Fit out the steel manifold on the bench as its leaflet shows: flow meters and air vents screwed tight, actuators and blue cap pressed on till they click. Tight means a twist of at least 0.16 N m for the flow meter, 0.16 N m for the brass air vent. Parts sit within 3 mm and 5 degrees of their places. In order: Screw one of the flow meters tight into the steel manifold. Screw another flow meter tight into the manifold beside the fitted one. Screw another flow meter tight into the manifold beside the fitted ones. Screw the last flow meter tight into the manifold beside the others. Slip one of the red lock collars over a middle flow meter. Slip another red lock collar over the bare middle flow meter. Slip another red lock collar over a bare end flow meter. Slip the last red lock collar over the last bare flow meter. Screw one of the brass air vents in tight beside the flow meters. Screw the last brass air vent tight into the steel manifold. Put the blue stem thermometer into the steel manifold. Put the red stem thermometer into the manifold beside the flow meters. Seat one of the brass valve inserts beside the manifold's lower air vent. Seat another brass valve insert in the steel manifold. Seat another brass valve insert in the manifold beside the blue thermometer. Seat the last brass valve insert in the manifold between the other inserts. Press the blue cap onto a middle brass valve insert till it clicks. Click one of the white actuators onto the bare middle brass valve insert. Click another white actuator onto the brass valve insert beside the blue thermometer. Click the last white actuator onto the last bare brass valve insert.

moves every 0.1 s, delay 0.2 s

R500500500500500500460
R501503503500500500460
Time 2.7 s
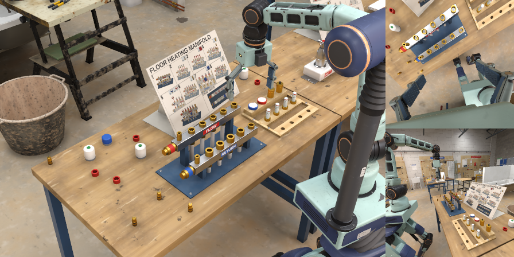C538 R549723585501600500589500546138e621644537

R504507509500499501460
R508513519500497501460
R512521528501493500460
R514528536501488500460
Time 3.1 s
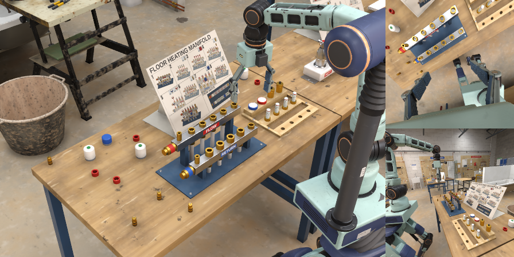C538 R550726589500600500588500548101e621644538

R516531540500484500460
R518532543500481500469
R517532542501480500500
R517532541501480500500
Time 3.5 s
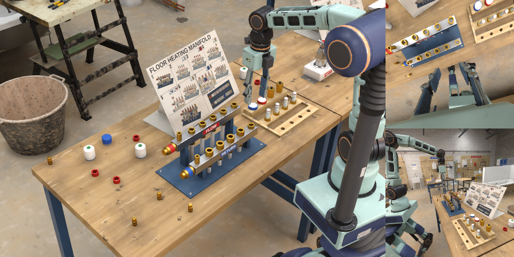C538 R557739606500600499574501567043e619646549

R517532541501480500500
R517533542501480500500
R517534542501480500500
R516533542501480500500
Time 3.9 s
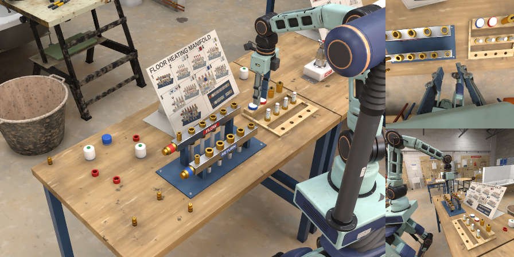C538 R565753624500600499550501586041e618649564

R516533540501481500500
R516534540501481500500
R516534540502480500500
R516534538502482500500
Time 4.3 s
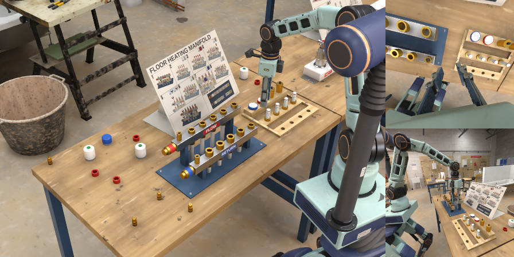C538 R572768642500600499523501597041e618657581

R514532534501487500500e508524532
R510527526501492500500
R506521516
R502511507
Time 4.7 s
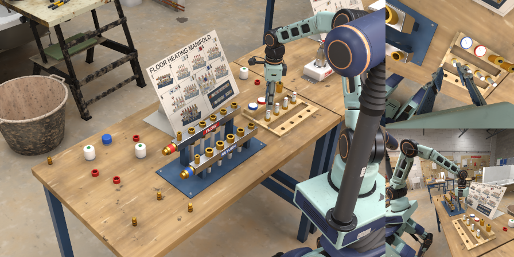C538 R578783657500600499502501600041e621668595

R500503502501500500500
hold
hold
hold
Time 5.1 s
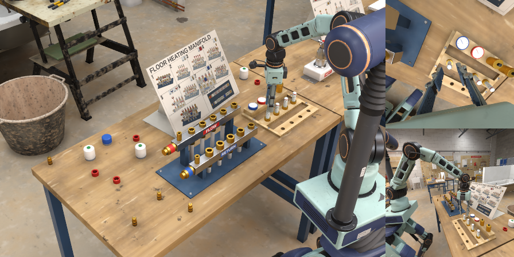C538 R579785659500600500501500600041e621670597

R500502500
R500508500
R499517500500500501500
R499526500
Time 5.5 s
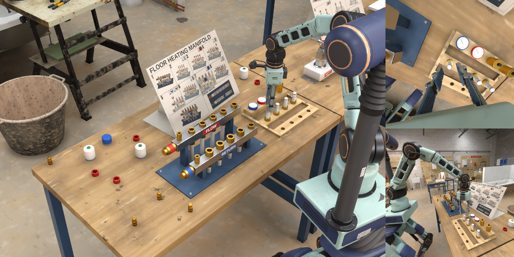C538 R579787659500600500501500600041e621670598

R500530500
R500525500
R500517499
R500508499
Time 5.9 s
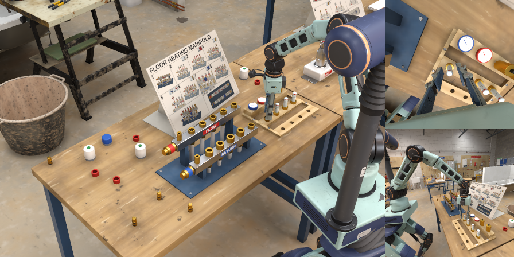C538 R578798659500600500501500600041e619675602

hold
hold
R500500500500500500460
hold
hold
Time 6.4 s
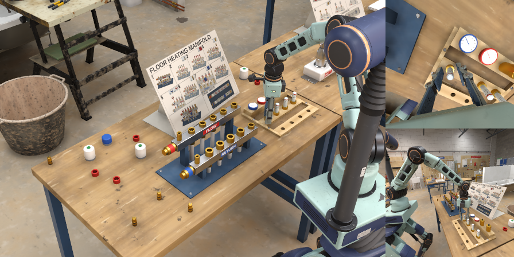C538 R578800658499600500501500600041e619676603

hold
hold
hold
hold
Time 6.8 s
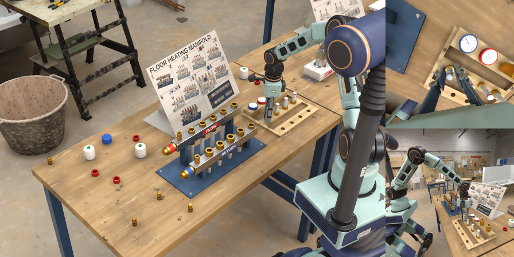C538 R578800658499600500501500600025e619676603

hold
R500491501
R500480500500498500500
R496465497500492500500
R491455493500483500500
R484450487500468499500
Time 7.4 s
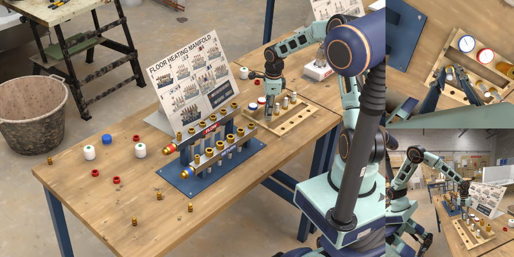C538 R578795658499600500498500600025e620672599

R476451481500456499500
R469456476500449499500
R463462471500446500500
R461468469500447500500
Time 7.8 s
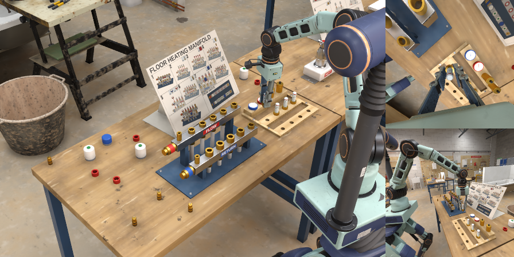C538 R570773652500600501448499585025e622664591

R458473467499447500500
R456477466499446499500e492503503
R454482465500446500500e490506507
R453485464500446500500
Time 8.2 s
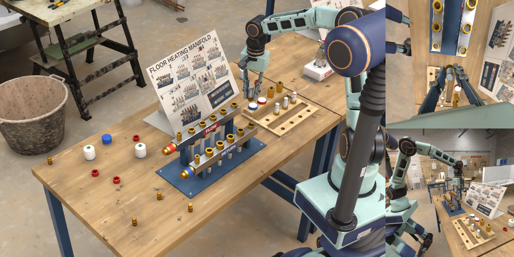C538 R552760638500600500402500520025e619663589

R454488464500446500500
R453492464500446500500
R453495464500447501500
R455499465500450501500
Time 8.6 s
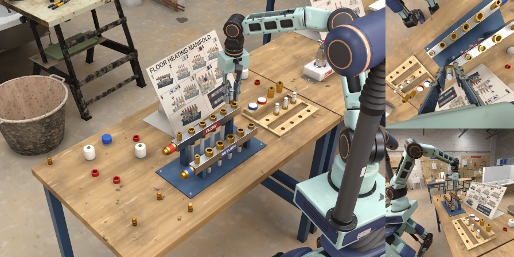C538 R529753620500600500426501432025e611667593

R457502465500452500500e469525514
R461507469500461500500e471539524
R468512475500474501500e474552530
R474514480500482501500e475560529
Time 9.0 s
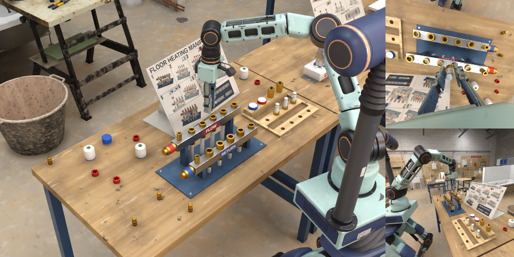C538 R512753607501600500482500402025e597679600

R482515487500489501500e480549520
R490515493500496500500e489525508
hold
R499502499
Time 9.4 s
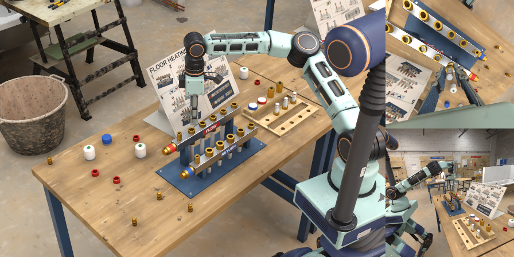C538 R502759599500600500506500400025e589699608

R500500500
hold
R500501500
R499504501
R499507502499500500500
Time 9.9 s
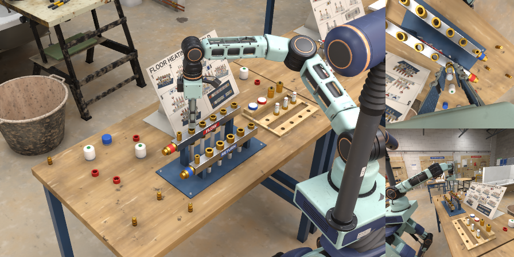C538 R501761599500600500506500400025e589699608

R499508501
R500507501
R500506500
R500506500500502500500
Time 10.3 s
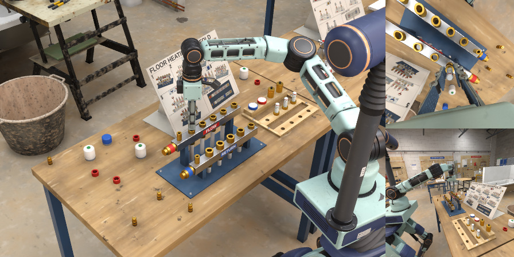C538 R501764599500600499506499400025e588700609

R500504500500513499500
R500504500500527499500e499498498
R500504500500542499500e502496498
R500504500500553500500e501491496
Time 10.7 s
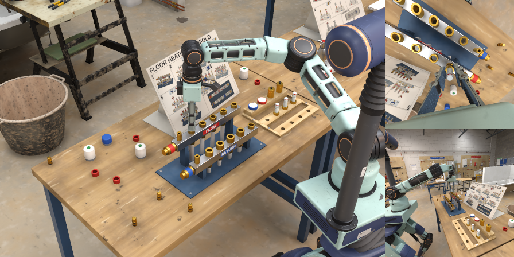C538 R501764599500600500492500400025e588700608

R500504500500558499500e501488494
R500504500499559499500e500488494
R500504500499559499500e500488494
R500504500500558500500e500488493
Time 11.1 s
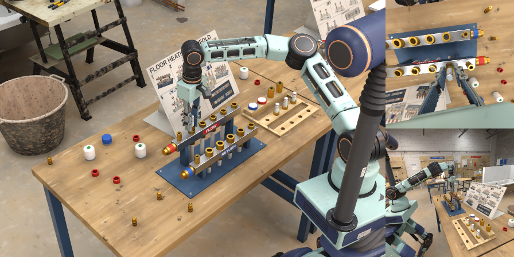C538 R501764599500600500424500435025e589695606

R500504500500557500500e500488492
R500504500499558499500e499488492
R500504500499559499500e498488491
R500504500500559499500e498488490
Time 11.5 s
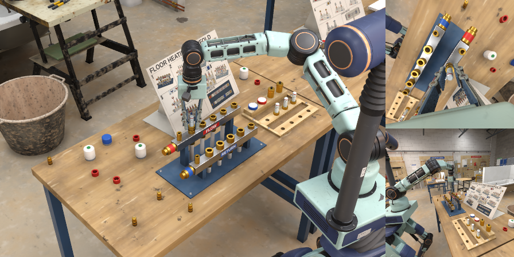C538 R501764599500600500401500517025e589689603

R499504500500559499500e498488490
R499503500500558499500e497488489
R499503500499558500500
R499503500499559500500
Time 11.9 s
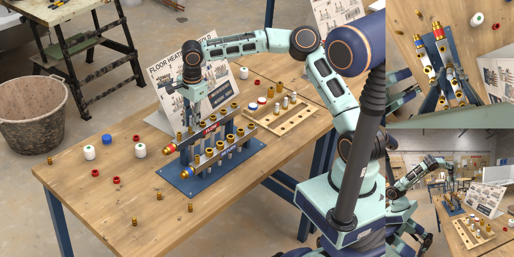C538 R501765599500600500450500587025e588683598

R499503500499558499500e496489488
R499503500499559499500
R499503500500559500500e496490488
R499503500500559500500
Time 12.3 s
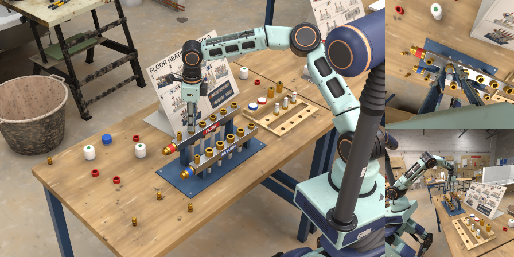C538 R501765599501600500545500589025e586678592

R499503500500559500500
R499503500500559500500e496491487
R499503500500559500500
R499503500500559500500
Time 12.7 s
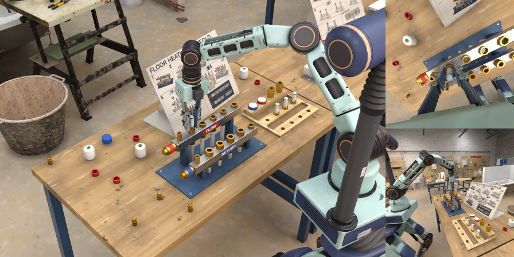C538 R501765599500600500594500533025e585674587

R499503500500558500500
R500503500500558500500e496495488
R500503500500558500500
R499502500499558500500
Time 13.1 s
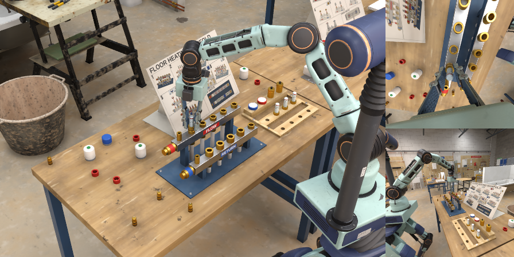C538 R501765599500600500585500448025e583670580

R499502500500559500500
R499502500500555500500
R500502500500545500500e492495484
R500502500500533500500e489495478
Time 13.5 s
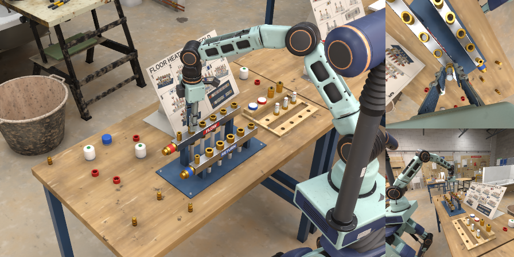C538 R501765599500600500516500401025e581668574

R499502500500517500500
R499502500500506500500
hold
hold
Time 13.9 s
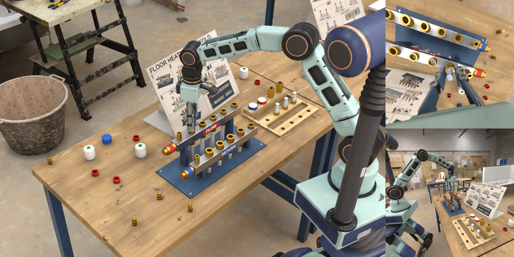C538 R501765599500600500476500403025e578666568

R499502500500500500510
R499502500500500500509
hold
hold
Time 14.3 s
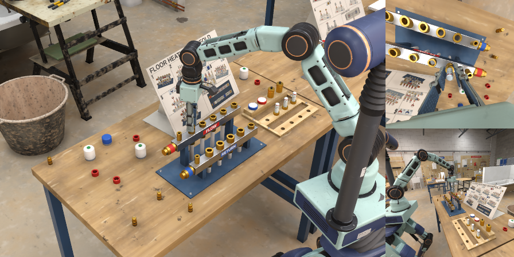C538 R501765599500600500476500403030e578667568

R501500500500497500500
R500499500500486500500
R500498500500473500500
R500499500500459500500
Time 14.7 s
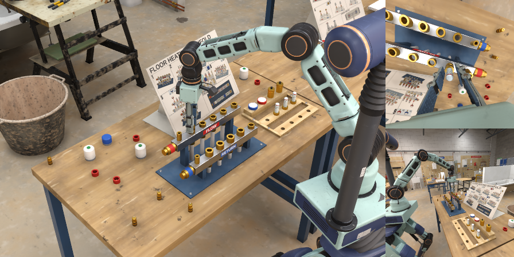C538 R501765599500600500480500402034e578667569

R500500500500448500500
R500500500500442500500
R501501500500442500500
R501501500500442500500
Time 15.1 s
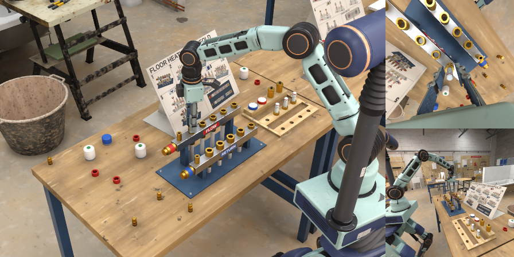C538 R501765599500600500545500411034e580667573

R500500500500443500500
R499500500500442500500e506505515
R500500500500443500500
R500500500500443500500
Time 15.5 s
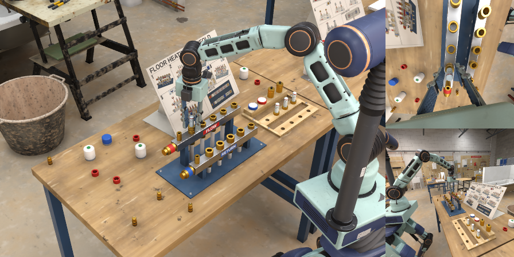C538 R501765599500600500598500478034e582669578

R500500499500442500500
R500501500500442500500e506509516
R500500500500442500500
R500500501500442500500
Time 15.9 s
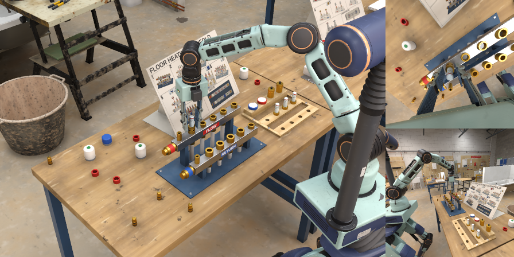C538 R501765599500600500580500561034e584672584

R500500500500443501500
R500501500500442500500e505511515
R500500500500443500500
R499500500500442500500
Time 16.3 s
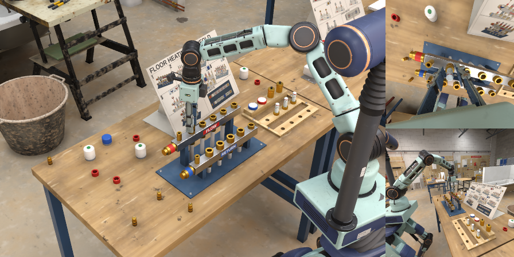C538 R501765599500600500504500600034e586676590

R500500500500442500500e504512513
R500500500500443500500
R500501500500442500500
R500501499500443500500e503514513
